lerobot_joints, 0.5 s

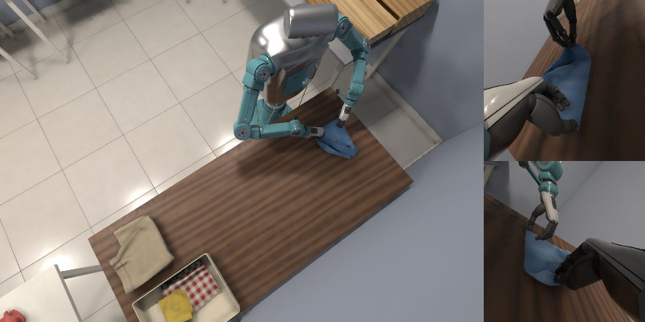R joints 37 42 -62 116 33 -35 14, 429 -45 60, 20 28 -94, 55 76 34, 0, tips 15 36 125, 21 48 125, 6 48 125. L joints 28 45 -48 116 42 -55 4, 415 143 18, 1 -1 -100, -67 74 -2, 30, tips 15 -24 124, 21 -70 126, 4 -70 125. Torso joints 305. Base. Camera 650 -747 1487, -24 17 -96, 57 82 0
{"right_j1.pos": 36.7, "right_j2.pos": 42.1, "right_j3.pos": -62.1, "right_j4.pos": 116.0, "right_j5.pos": 33.4, "right_j6.pos": -35.3, "right_j7.pos": 13.9, "right_grip.pos": 0, "right_thumb_x.pos": 15.2, "right_thumb_y.pos": 36.1, "right_thumb_z.pos": 124.8, "right_index_x.pos": 21.2, "right_index_y.pos": 47.7, "right_index_z.pos": 124.8, "right_middle_x.pos": 6.3, "right_middle_y.pos": 47.5, "right_middle_z.pos": 125.0, "left_j1.pos": 27.6, "left_j2.pos": 44.8, "left_j3.pos": -47.8, "left_j4.pos": 115.6, "left_j5.pos": 42.1, "left_j6.pos": -55.2, "left_j7.pos": 4.0, "left_grip.pos": 32, "left_thumb_x.pos": 15.0, "left_thumb_y.pos": -24.2, "left_thumb_z.pos": 124.1, "left_index_x.pos": 21.3, "left_index_y.pos": -69.5, "left_index_z.pos": 125.6, "left_middle_x.pos": 3.7, "left_middle_y.pos": -69.6, "left_middle_z.pos": 125.5, "t1.pos": 305.4, "forward.pos": 0.0, "left.pos": 0.0, "turn_left.pos": 0.0}

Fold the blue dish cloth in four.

{"right_j1.pos": 36.8, "right_j2.pos": 42.1, "right_j3.pos": -62.1, "right_j4.pos": 115.9, "right_j5.pos": 33.5, "right_j6.pos": -35.3, "right_j7.pos": 13.8, "right_grip.pos": 0, "right_thumb_x.pos": 19.6, "right_thumb_y.pos": 69.6, "right_thumb_z.pos": 108.8, "right_index_x.pos": 18.3, "right_index_y.pos": 26.2, "right_index_z.pos": 113.2, "right_middle_x.pos": 4.8, "right_middle_y.pos": 37.3, "right_middle_z.pos": 118.7, "left_j1.pos": 27.0, "left_j2.pos": 44.4, "left_j3.pos": -48.2, "left_j4.pos": 114.2, "left_j5.pos": 41.6, "left_j6.pos": -53.8, "left_j7.pos": 3.3, "left_grip.pos": 31, "left_thumb_x.pos": 15.2, "left_thumb_y.pos": -24.1, "left_thumb_z.pos": 124.1, "left_index_x.pos": 21.3, "left_index_y.pos": -69.2, "left_index_z.pos": 124.9, "left_middle_x.pos": 3.8, "left_middle_y.pos": -69.7, "left_middle_z.pos": 125.5, "t1.pos": 305.2, "forward.pos": -0.2, "left.pos": -0.1, "turn_left.pos": 0.0}
